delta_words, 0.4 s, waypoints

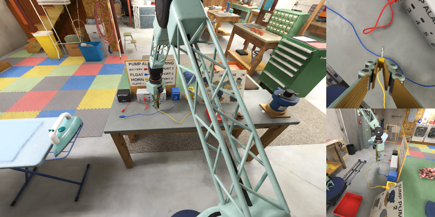R -53 738 791, 0 100 -2, 69 2 72, 14. Camera 824, 0 69 72, 100 0 0

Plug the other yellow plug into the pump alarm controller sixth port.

R right 48 down 3 away 61 tipaway 1 cw 28 tipright 1 close 14
